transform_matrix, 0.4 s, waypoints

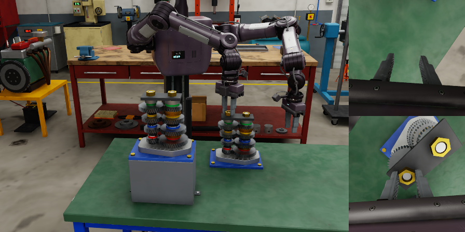R 492 109 227, 1 0 -100, 84 55 0, 29. L 526 378 141, 0 -1 -100, -100 -1 0, 46. Base. Camera 1747 -346 719, -92 16 -36, 18 98 -2
right matrix: -0.549 0.836 0.005 0.492 0.836 0.549 0.001 0.109 -0.002 0.005 -1.000 0.227; gripper: 0.029
left matrix: 0.013 -1.000 0.000 0.526 -1.000 -0.013 -0.006 0.378 0.006 0.000 -1.000 0.141; gripper: 0.046
base: 0.000 0.000 0.000

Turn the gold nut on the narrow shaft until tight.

right matrix: -0.471 0.882 0.004 0.492 0.882 0.471 -0.001 0.109 -0.003 0.003 -1.000 0.227; gripper: 0.000
